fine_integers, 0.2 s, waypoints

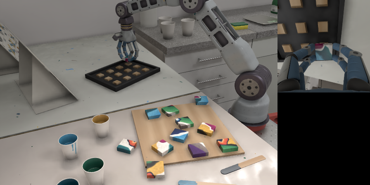R 698 -530 949, 1 0 -100, 40 -92 1, 44, tips 18 -29 146, 18 30 146, -18 30 146, -18 -29 146. Camera 1116 843 1484, -29 -84 -47, -94 34 -5
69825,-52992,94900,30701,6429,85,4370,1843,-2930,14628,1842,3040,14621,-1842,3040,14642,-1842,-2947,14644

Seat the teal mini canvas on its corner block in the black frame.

69910,-52757,94150,30699,6433,86,2888,1842,-2505,14507,1842,2444,14521,-1842,2456,14533,-1842,-2396,14560
